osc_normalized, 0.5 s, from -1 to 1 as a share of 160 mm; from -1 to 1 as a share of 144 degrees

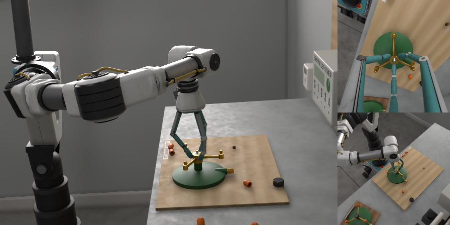R 507 -201 82, 5 -1 -100, 99 -9 5, 23, tips 0 -16 198, 15 10 199, -17 10 199. Base. Camera 451 -1544 718, -1 94 -35, 100 -2 -8

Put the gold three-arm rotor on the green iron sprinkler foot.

[0.001, 0.000, 0.085, 0.000, 0.000, 0.000, 0.68, 0.000, -0.140, 0.040, 0.254, 0.105, 0.114, -0.259, 0.122, 0.120, 0.000, 0.000, 0.000]
